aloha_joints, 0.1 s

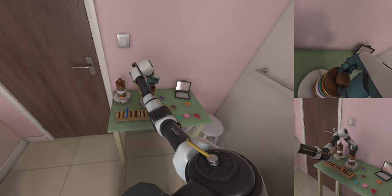R joints 53 26 60 -14 -91 56, 575 -550 177, 2 0 -100, 24 -97 0, 20, tips 9 30 122, 25 66 124, 6 64 124, -10 43 56, -22 42 51. Torso joints 302. Head -41 38. Camera 88 -57 650, 55 -52 -65, -66 -75 5
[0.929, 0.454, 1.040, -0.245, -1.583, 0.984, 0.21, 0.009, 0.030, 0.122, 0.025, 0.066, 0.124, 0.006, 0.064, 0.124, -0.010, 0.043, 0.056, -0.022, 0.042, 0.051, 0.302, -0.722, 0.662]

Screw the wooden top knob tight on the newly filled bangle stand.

[0.931, 0.439, 0.983, -0.288, -1.574, 1.043, 0.05, 0.017, 0.050, 0.116, 0.022, 0.057, 0.122, 0.006, 0.057, 0.121, -0.010, 0.042, 0.056, -0.022, 0.042, 0.051, 0.301, -0.721, 0.661]
